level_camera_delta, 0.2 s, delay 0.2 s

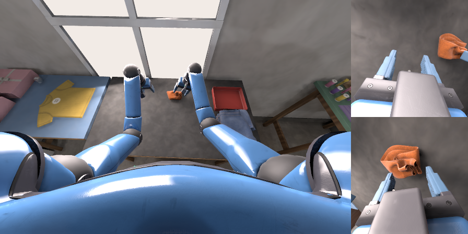R 34 651 548, -31 94 12, 94 32 -10, 73. L -183 609 525, 12 94 31, 99 -13 0, 58. Base. Head 0 62. Camera 722, 0 88 47, 100 0 0

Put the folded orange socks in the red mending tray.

R500528500500500500500 L500500500 B500500500
